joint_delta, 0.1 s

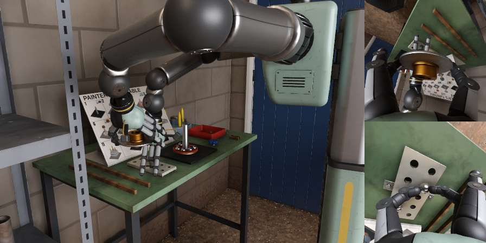R joints 87 -12 -112 65 -63 10 61, 500 150 21, -4 11 -99, -32 94 12, 16, tips 0 -19 129, 23 92 138, 0 15 130, -23 91 138. L joints 114 82 -122 117 -52 21 -27, 469 297 168, 17 -56 -81, 92 38 -7, 98, tips 0 59 145, 23 -82 144, 0 -57 147, -23 -82 144. Torso joints 760. Base. Camera -15 979 425, 42 -87 -24, -90 -43 -1

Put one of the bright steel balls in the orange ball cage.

R500501500501500499500485t500512494i500496502m500483490r500498501 L502501501501498501500486t500476500i500500500m500536497r500500500 B500500500
